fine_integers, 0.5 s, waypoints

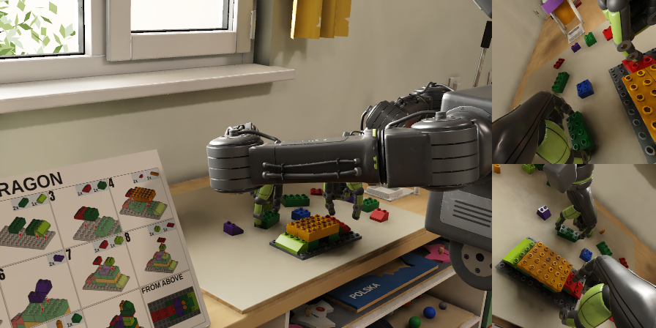R 357 1 79, -17 0 -99, 98 -5 -17, 31, tips 15 16 124, 15 81 126, 6 44 74, -10 40 66, -21 39 59. L 527 56 28, 1 0 -100, -26 97 -1, 40, tips 16 -9 124, 15 -82 125, 6 -45 63, -10 -42 56, -22 -42 51. Base. Camera -398 1085 558, 67 -69 -28, -70 -71 6
35724,58,7915,-21866,-20815,1835,3084,1509,1637,12422,1492,8087,12618,646,4355,7419,-1007,4049,6601,-2122,3950,5910,52691,5556,2838,-4102,31079,-73,3965,1584,-894,12421,1534,-8249,12541,636,-4468,6296,-991,-4197,5621,-2203,-4154,5101,0,0,0

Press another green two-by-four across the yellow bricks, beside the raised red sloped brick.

35742,57,8690,-21847,-20742,1852,3153,1512,1286,12421,1496,8080,12520,646,4359,7348,-1010,4053,6619,-2093,3952,5909,52681,5602,2785,-3949,31014,95,2401,1624,-2143,12333,1594,-7084,12432,636,-4471,6286,-1006,-4142,5635,-2136,-4071,5169,24,-25,-10
